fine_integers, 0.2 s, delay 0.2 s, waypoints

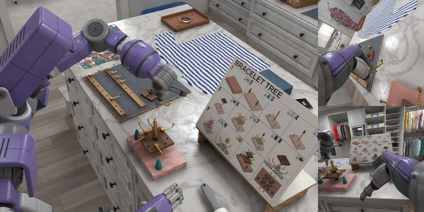R 474 -220 1041, 20 74 -64, 91 11 41, 96, tips 15 -12 123, 21 106 124, 4 106 125, -13 107 122. L 542 232 1027, -27 9 -96, -32 -95 0, 1, tips 15 -35 124, 16 -57 126, 7 -44 64, -10 -42 56. Base. Camera 388 -826 1904, 11 76 -64, 99 -15 0
47404,-22000,104117,-15370,-20859,-11295,9600,1495,-1206,12306,2111,10569,12423,396,10636,12531,-1253,10673,12161,54158,23248,102699,-30249,5004,4363,81,1472,-3494,12398,1603,-5701,12551,659,-4450,6392,-998,-4164,5648,0,0,0

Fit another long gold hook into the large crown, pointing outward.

47359,-22054,104146,-15369,-20899,-11252,9600,1492,-1200,12307,2112,10562,12425,393,10631,12533,-1256,10666,12164,56704,12890,104668,-27613,12492,3294,0,1589,-4582,12057,1779,-4574,12165,657,-4515,6315,-997,-4218,5612,-8,18,0
